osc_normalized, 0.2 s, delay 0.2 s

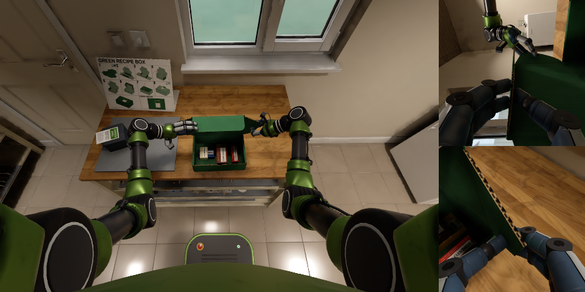R 652 -175 992, 58 44 -69, 71 -68 17, 0, tips 0 -14 143, 12 -1 143, -12 6 145. L 597 109 1061, 17 -98 5, 20 -1 -98, 0, tips 0 7 144, 12 -8 146, -12 -7 145. Base. Head 0 60. Camera 101 0 1755, 50 0 -87, 0 -100 0

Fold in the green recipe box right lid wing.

[0.000, 0.000, 0.000, 0.000, 0.000, 0.000, 0.99, 0.000, 0.000, 0.000, 0.000, 0.000, 0.000, 0.000, 0.000, 0.000, -0.015, 0.028, 0.003, -0.005, 0.003, 0.019, 1.00, 0.000, 0.106, 0.060, 0.000, -0.070, 0.032, 0.000, -0.118, 0.066, 0.000, 0.000, 0.000, 0.000, 0.000]
